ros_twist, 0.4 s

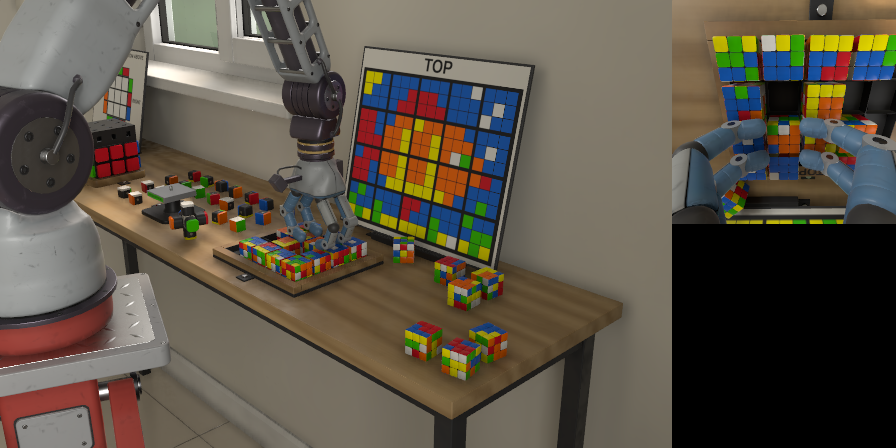R 568 -426 818, 0 0 -100, 92 38 0, 31, tips 18 -24 130, 18 23 130, -18 23 130, -18 -23 131. Base. Camera -568 -62 1286, 89 -31 -34, -34 -94 -2

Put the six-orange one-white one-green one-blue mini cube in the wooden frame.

twist: {linear: {x: -0.005, y: -0.003, z: 0.025}, angular: {x: 0.00, y: 0.00, z: 0.00}}
gripper: {position: 0.036}
thumb: {thumb_x: 0.000, thumb_y: 0.000, thumb_z: 0.000}
index: {index_x: 0.000, index_y: 0.004, index_z: 0.000}
middle: {middle_x: 0.000, middle_y: 0.005, middle_z: 0.000}
ring: {ring_x: 0.000, ring_y: -0.003, ring_z: 0.000}
cmd_vel: {linear: {x: 0.000, y: 0.000}, angular: {z: 0.000}}
